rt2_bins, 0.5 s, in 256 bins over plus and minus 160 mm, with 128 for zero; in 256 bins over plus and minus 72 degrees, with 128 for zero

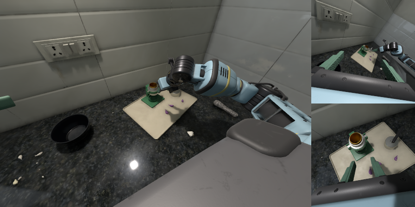R 553 -282 164, 58 -1 -82, -3 -100 -1, 44. L 456 181 366, 55 -78 -30, -75 -62 24, 110. Base. Head -27 45. Camera 168 -37 514, 63 -32 -71, -46 -89 0

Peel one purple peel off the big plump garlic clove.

0 90 122 60 128 118 124 170 128 128 128 128 128 128 0 128 128 128 128 128
